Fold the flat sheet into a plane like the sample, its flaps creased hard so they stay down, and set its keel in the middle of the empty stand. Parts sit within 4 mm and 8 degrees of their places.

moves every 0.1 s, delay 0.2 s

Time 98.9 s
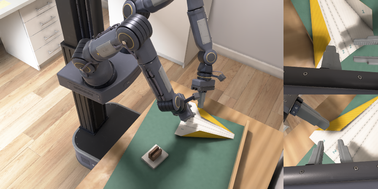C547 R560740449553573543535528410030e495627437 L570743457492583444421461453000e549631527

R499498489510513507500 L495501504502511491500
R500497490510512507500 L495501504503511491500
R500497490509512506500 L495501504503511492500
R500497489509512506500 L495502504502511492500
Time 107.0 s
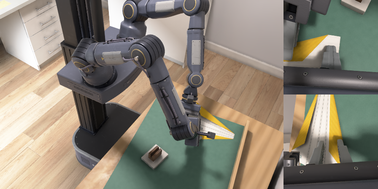C547 R566749425546575547490558419028e506643432 L547752430477573436406500534000e558650519

R491492501 L502496506501499499500
R497488502 L505485513501497499500
R495486501501503501500 L511476524503494500500
R492484498503506499500 L517475533506492499500
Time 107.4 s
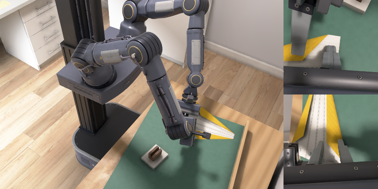C547 R561747425543577548487557419030e504640433 L547751430478574437406500533000e558649519

R490489494504508499500 L519485536509490498500
R489494491505509499500 L520496537511488498500
R489497490505509499500 L520502537511487499500
R489498489504509498500 L520504538511487499500
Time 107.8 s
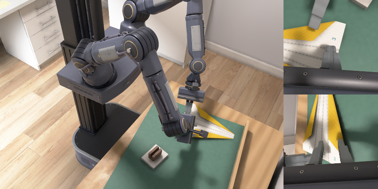C547 R559742424547575547481560423030e500635432 L554742443486579441402499522000e552634526

R490501491504508498500e495503492 L514512534510489498500
R492505494504508499500 L507519526508492498500
R495512498503505500500 L503522516505495499500
R499514502501502499500 L500520506
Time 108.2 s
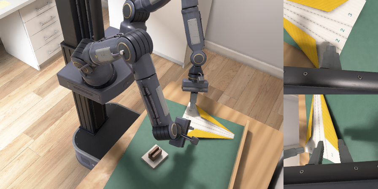C547 R554741419555570545473566430030e496635428 L562745458498588452400499504000e544628525

R501512504 L499515502
R501508504 L499508501
hold
hold
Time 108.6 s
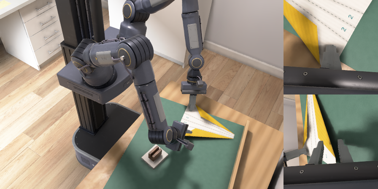C547 R554746419558569544470568434030e497638426 L563752462501590456400500499000e547631523

R500500501
hold
hold
hold
R501501504 L499507501
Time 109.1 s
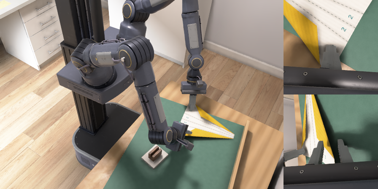C547 R554747420558569544470568433030e497639425 L563752462501590456400500499000e547631523

R502502509
R504501513
R506499514
R505494513
R504489512
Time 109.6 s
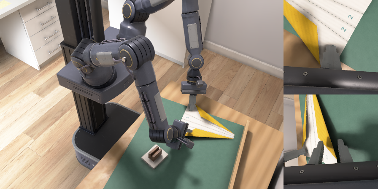C547 R555748423558569544470568433030e498639426 L563752462501590456400500499000e547631523

R505485511
R504483510
R503485508
R502489506
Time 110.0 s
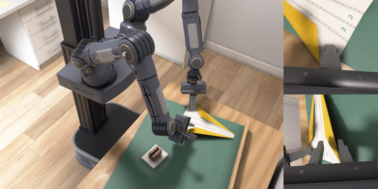C547 R557744428558569544470568433030e498635429 L563752462501590456400500499000e547631523

R501494504
hold
hold
R500499501500500500470
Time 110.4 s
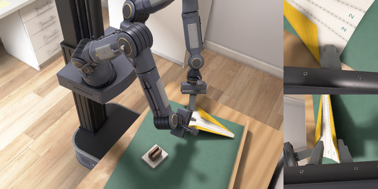C547 R558740430558569544470568433030e496632432 L563752462501590456400500499000e547631523

hold
hold
hold
hold
hold
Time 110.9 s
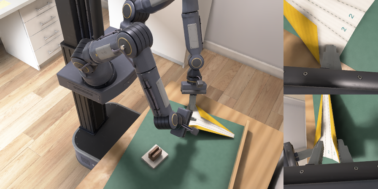C547 R558739430558569544470568433030e496631432 L563752462501590456400500499000e547631523

hold
hold
hold
R501497505500502502500
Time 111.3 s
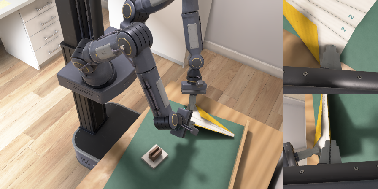C547 R558739430558569544470568433000e496631432 L563752462501590456400500499000e547631523

R503495509500504503500
R504495513499505503500
R505497516498506502500
R505500518497507501500
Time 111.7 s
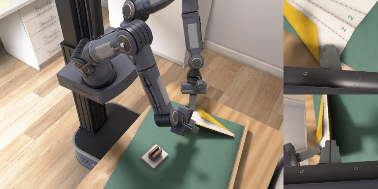C547 R559738432557570542467567434000e496630434 L563752462501590456400500499000e547631523

R505504518496507500500
R504508516495506498500e503499506
R503511513495505497500
R502512510496503497500
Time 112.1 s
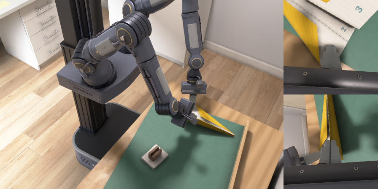C547 R561738439560572533459564435000e495626438 L563752462501590456400500499000e547631523

R500510506497501497500 L498505502
R500502503498500498500 L494495503499497500500
R500491501 L489482506496494500540
R499479502501500500500 L482470511493490499540
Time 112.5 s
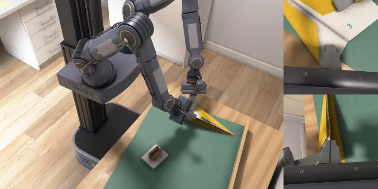C547 R562742443565571525458562434000e497628439 L563752462501590456400500499000e547631523

R499472501502501500500 L476466515491487499540
R502471498505501498500 L478469513490486498540
R505472496507502496500 L486474508490486497540
R507475494509502495500 L494480500489487497540
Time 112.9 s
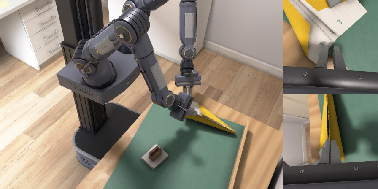C547 R562737443567570525459562434000e492622440 L557744465507586450401500487010e550625538

R506479495509502495500 L500486493489487497540
R506481495510503495500 L505489489488487496539
R506481494509503495500 L507490488489487495500
R505481494509503495500 L508490488489487496500
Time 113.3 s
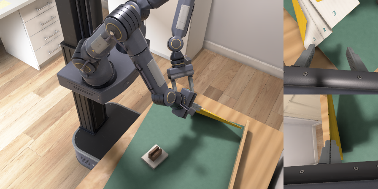C547 R565724441572562531461573443000e486620438 L553733466524575439407500464075e558629550

R505481495509503495500 L508490487488488496500
R506481495509503495500 L508491488488487495500
R506481494510503494500 L508491488489487495500
R505481494510502494500 L508491488489487495500
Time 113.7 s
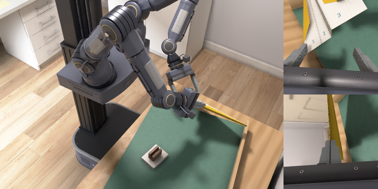C547 R567716438577552535464582456000e483619435 L556728461540562433415498447100e563637547

R505481494509502495500 L509491489489487495500
R506481494509503495500 L508490489489487495500
R505482495508503495500 L508491490489488496500
R504486496506502496500 L506492492490489496500
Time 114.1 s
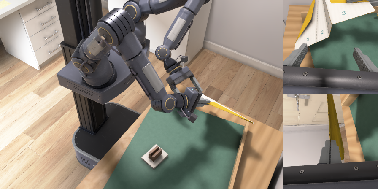C547 R570708435583540539470591470000e481620433 L560725455558547433427493432100e565645538

R502491498504501498500 L505494494493492497500
R501495500502501499500 L502496497496496498500
L501498500498498499500
hold
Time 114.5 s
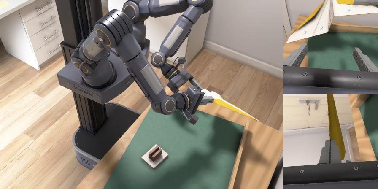C547 R572702433586532540474594480000e480620431 L563721451570535438438487423100e565650530

R499500501
L500500500
L504505495499500501500
L509508490498499501500
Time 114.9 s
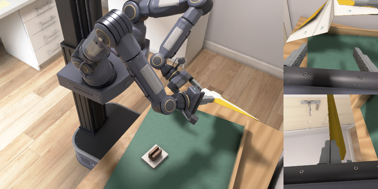C547 R572702433586532540474595480000e480620431 L563721451571534438439486422100e565651529

L515504488498499501500
L517495488
L513484494
L505476501
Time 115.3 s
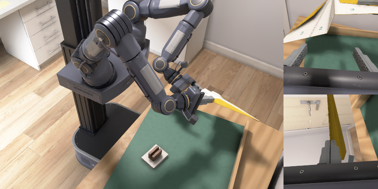C547 R572702433586532540474595480000e480620431 L567723447571533438440484422100e566654528

L501475504e495479512
L501481504
L500489502
hold
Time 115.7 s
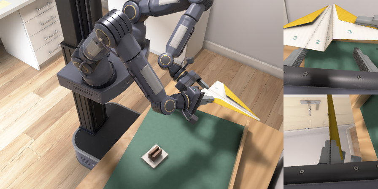C547 R572702433586532540474595480000e480620431 L571716446571533438440483422100e565648533

L499499501
L500499501500500500460
L500499501500500500460
L499499501500500500460
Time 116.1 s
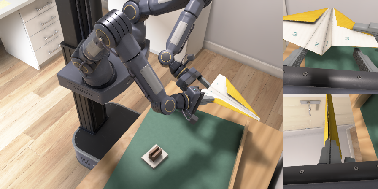C547 R572702433586532540474595480000e480620431 L571713446571534438440483422100e564645534

hold
L499499501500500500460
L500500501500500500460
L500500501500500500460
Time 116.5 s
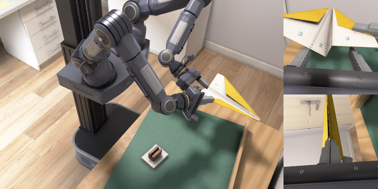C547 R572702433586532540474595480000e480620431 L571712446571534438440483422078e564645534

L499499501500500500460
L499499501500500500460
L499499501500500500460
L500499501500500500470
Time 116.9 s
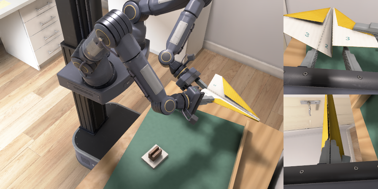C547 R572702433586532540474595480000e480620431 L571713446571534439440483422044e564645534

hold
L499499500
hold
hold
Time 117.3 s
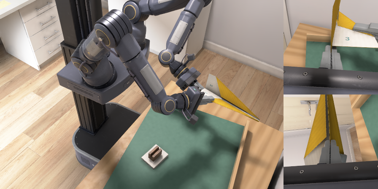C547 R572702433586532540474595480000e480620431 L571712446571534438440483422001e564645534

hold
R500499501500500500526
hold
hold
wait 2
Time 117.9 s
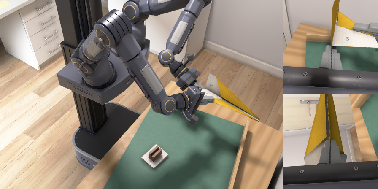C547 R572702433586532540474595480000e480620431 L571712446571534438440483422000e564645534

hold
hold
hold
R495498500
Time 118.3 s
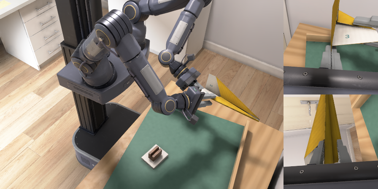C547 R572702433586532540474595481026e480620431 L571712446571534439440483422000e564645534

R489496497
R483493493
R480492491
R481497487502502500500 L500499501507504493500
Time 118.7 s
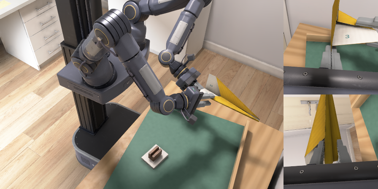C547 R570701432586532540474595481026e478620431 L571712446571534439440484422000e564645534

R484508480504505500500 L500500501519510483500
R488517477506507500500e508512487 L499500501528513476500
R489524479507508500500 L499499501531514473500
R492527483508507500500 L499499501532515472500
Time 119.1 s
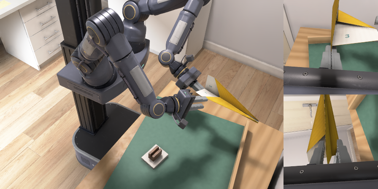C547 R563701426588531537473595484026e474619430 L571713446571534438434501425000e562642533

R496528489509506501500 L500499502532515473500
R501528496509505501500 L500499501532515474500
R505530501510504501500 L499499501532515473500
R511528505511502501500 L499499501532515472500
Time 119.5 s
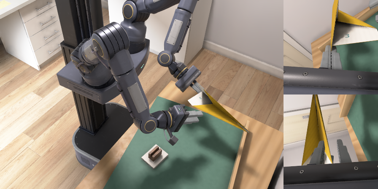C547 R559713418591527532472596499026e479627422 L571713446571533438433559455000e553634528

R516523507510501501500 L500499501531514473500
R514517508508500501500 L500499502524511479500
R506507505 L499499502511505490500
R501501502
